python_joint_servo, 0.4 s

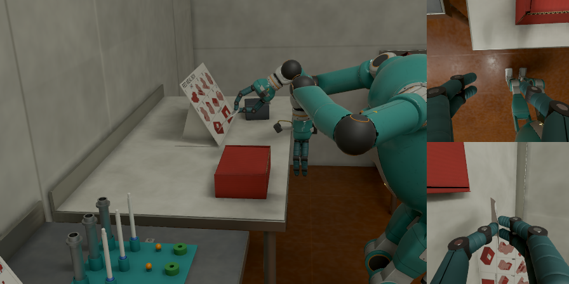R joints 76 48 -36 121 30 -95 61, 598 -125 1010, 81 5 -59, 59 2 81, 0, tips 0 -7 145, 12 8 146, -12 7 146. L joints 81 82 -44 133 -80 97 -23, 365 240 945, 0 1 -100, -8 -100 -1, 68, tips 0 43 145, 12 -42 147, -12 -42 146. Torso joints 423. Base. Camera 360 1636 1548, 18 -92 -35, -98 -17 -5
right.servo_j([1.325, 0.839, -0.630, 2.119, 0.517, -1.661, 1.071])
right.gripper.move(0.000)
right.move_thumb(0.000, -0.007, 0.145)
right.move_index(0.012, 0.008, 0.146)
right.move_middle(-0.012, 0.007, 0.146)
left.servo_j([1.420, 1.432, -0.776, 2.323, -1.404, 1.695, -0.401])
left.gripper.move(0.068)
left.move_thumb(0.000, 0.043, 0.145)
left.move_index(0.012, -0.042, 0.147)
left.move_middle(-0.012, -0.042, 0.146)
torso.move(0.423)
base.move(0.000, 0.000, 0.000)

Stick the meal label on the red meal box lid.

right.servo_j([1.478, 0.544, -0.818, 2.043, 0.364, -1.864, 1.228])
right.move_thumb(0.000, -0.003, 0.143)
right.move_index(0.012, 0.004, 0.144)
right.move_middle(-0.012, 0.003, 0.145)
left.servo_j([1.416, 1.432, -0.777, 2.323, -1.407, 1.692, -0.403])
left.move_middle(-0.012, -0.041, 0.146)
torso.move(0.424)
